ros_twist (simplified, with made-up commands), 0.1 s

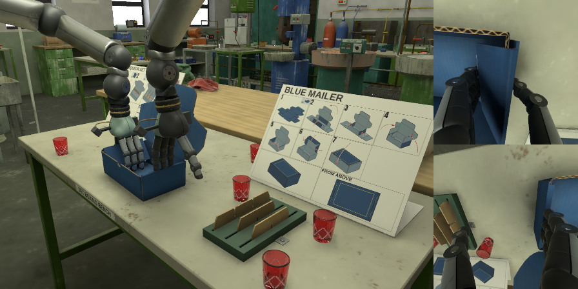R 456 -187 880, 5 -14 -99, 3 99 -14, 126, tips 0 -76 145, 23 73 146, 0 73 147, -23 73 147. L 463 97 815, 2 -1 -100, 1 100 -1, 45, tips 0 17 151, 23 -47 152, 0 -46 152, -23 -50 153. Base. Camera -22 -822 1220, 65 68 -33, 72 -69 -1

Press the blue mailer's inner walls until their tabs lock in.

right_twist: {linear: {x: 0.000, y: 0.000, z: 0.000}, angular: {x: 0.00, y: 0.00, z: 0.00}}
right_gripper: {position: 0.126}
right_thumb: {thumb_x: 0.000, thumb_y: 0.000, thumb_z: 0.000}
right_index: {index_x: 0.000, index_y: 0.000, index_z: 0.000}
right_middle: {middle_x: 0.000, middle_y: 0.000, middle_z: 0.000}
right_ring: {ring_x: 0.000, ring_y: 0.012, ring_z: -0.007}
left_twist: {linear: {x: 0.000, y: 0.000, z: 0.000}, angular: {x: 0.00, y: 0.00, z: 0.00}}
left_gripper: {position: 0.026}
left_thumb: {thumb_x: 0.000, thumb_y: -0.010, thumb_z: -0.018}
left_index: {index_x: 0.000, index_y: 0.000, index_z: 0.000}
left_middle: {middle_x: 0.000, middle_y: 0.000, middle_z: 0.000}
left_ring: {ring_x: 0.000, ring_y: 0.000, ring_z: 0.000}
cmd_vel: {linear: {x: 0.000, y: 0.000}, angular: {z: 0.00}}
